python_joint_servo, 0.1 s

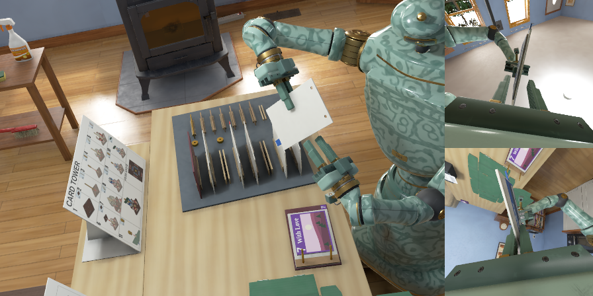R joints 123 49 -76 99 148 -80 -20, 509 -108 421, 21 74 -63, -94 -2 -34, 6. L joints 52 -3 -9 87 140 -87 -53, 531 -10 355, -14 -89 44, 94 2 34, 36. Torso joints 249. Base. Camera 1203 674 1257, -37 -64 -67, -77 62 -16
right.servo_j([2.144, 0.855, -1.331, 1.723, 2.582, -1.402, -0.355])
right.gripper.move(0.006)
left.servo_j([0.914, -0.058, -0.150, 1.515, 2.435, -1.513, -0.930])
left.gripper.move(0.036)
torso.move(0.249)
base.move(0.000, 0.000, 0.000)

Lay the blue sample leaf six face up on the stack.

right.servo_j([2.144, 0.856, -1.331, 1.723, 2.582, -1.401, -0.355])
right.gripper.move(0.000)
left.servo_j([0.935, -0.115, -0.183, 1.513, 2.356, -1.459, -0.943])
